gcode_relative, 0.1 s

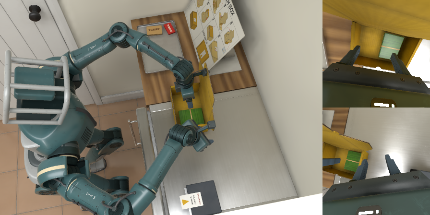R 584 -160 156, 53 21 -82, 37 -93 0, 50. L 566 46 109, 15 0 -99, -5 -100 -1, 87. Base. Camera 373 -557 1262, 5 44 -89, 98 -18 -3

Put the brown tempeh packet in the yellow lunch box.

T2 G91 G1 X-1.2 Y25.5 Z0.8 A0.0 B0.7 C0.0 S86.8
